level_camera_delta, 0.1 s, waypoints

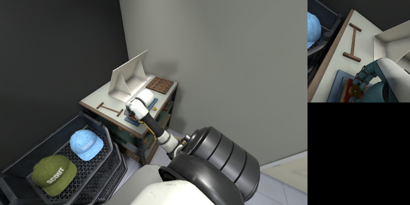R -125 535 413, 0 100 1, -76 0 65, 20, tips 15 28 125, 24 65 126, 5 62 125, -10 42 56, -22 42 51. Base. Head -46 45. Camera 603, 1 72 70, 100 -1 0

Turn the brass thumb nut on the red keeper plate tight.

R500500501500451500507t500497500i500504500m500504500r500500500l501499502 B500500500 E505500
